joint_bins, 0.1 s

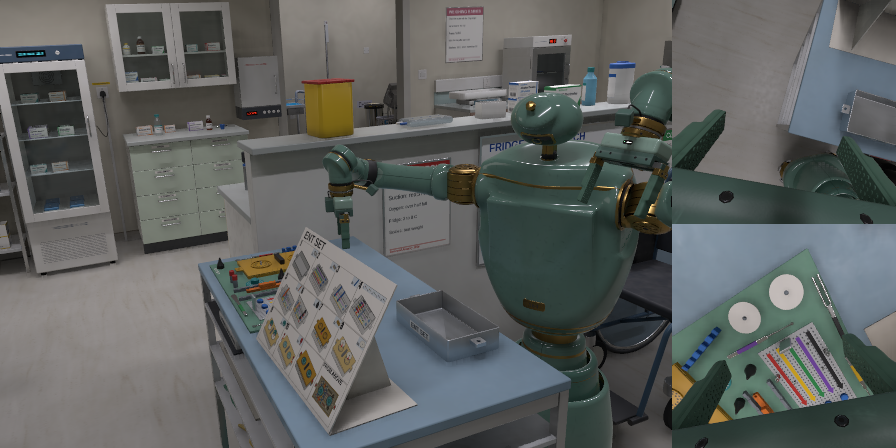R joints 102 84 -70 113 151 -139 127, 411 -439 180, -1 -1 -100, 69 73 -1, 110. L joints 143 58 -85 105 152 -121 73, 477 261 389, 41 -17 -89, -38 -93 1, 110. Torso joints 230. Base. Camera 1543 569 679, -71 -64 -29, -66 75 -5

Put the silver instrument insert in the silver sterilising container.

128 128 128 128 128 128 128 255 128 128 128 128 128 128 128 255 128 129 120 132
